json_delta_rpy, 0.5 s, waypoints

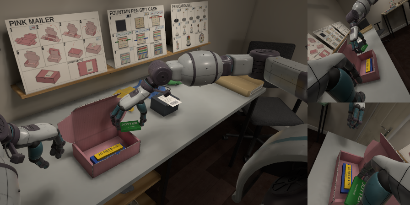R 715 -50 131, 0 -1 -100, 47 88 -1, 80, tips 21 8 153, 30 108 155, 6 108 155. L 691 304 180, 6 -16 -98, -29 94 -17, 24, tips 21 -36 153, 30 -80 154, 6 -81 154. Base. Camera 109 525 763, 55 -65 -52, -72 -69 10

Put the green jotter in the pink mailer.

{"right": {"position": {"x": 9.5, "y": 104.8, "z": -12.1}, "rotation": {"roll": 0.0, "pitch": 0.1, "yaw": 24.9}, "grip": 0.54, "thumb": {"thumb_x": 0.1, "thumb_y": 17.5, "thumb_z": 0.0}, "index": {"index_x": -0.1, "index_y": -10.8, "index_z": 0.0}, "middle": {"middle_x": 0.1, "middle_y": -6.9, "middle_z": -0.5}}, "left": {"position": {"x": 0.0, "y": 0.0, "z": 0.2}, "rotation": {"roll": -0.1, "pitch": 0.0, "yaw": 0.0}, "thumb": {"thumb_x": 0.0, "thumb_y": -0.1, "thumb_z": 0.0}, "middle": {"middle_x": -0.2, "middle_y": -0.5, "middle_z": 0.7}}, "base": {"forward": -0.1, "left": 0.1, "turn_left": 0.0}}
